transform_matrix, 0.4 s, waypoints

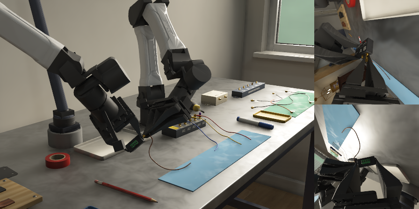R 276 14 70, -5 68 -73, -43 -68 -60, 44. L 259 82 72, 13 -84 -53, 31 54 -78, 7. Camera 920 -605 417, -65 71 -27, 74 67 0
right matrix: 0.900 -0.433 -0.050 0.276 -0.287 -0.675 0.680 0.014 -0.328 -0.597 -0.732 0.070; gripper: 0.044
left matrix: -0.941 0.313 0.132 0.259 0.061 0.539 -0.840 0.082 -0.334 -0.782 -0.526 0.072; gripper: 0.007

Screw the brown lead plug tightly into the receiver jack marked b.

right matrix: 0.900 -0.433 -0.050 0.276 -0.287 -0.675 0.680 0.014 -0.328 -0.597 -0.732 0.071; gripper: 0.035
left matrix: -0.791 0.611 0.028 0.260 0.195 0.295 -0.935 0.083 -0.579 -0.735 -0.353 0.073; gripper: 0.022
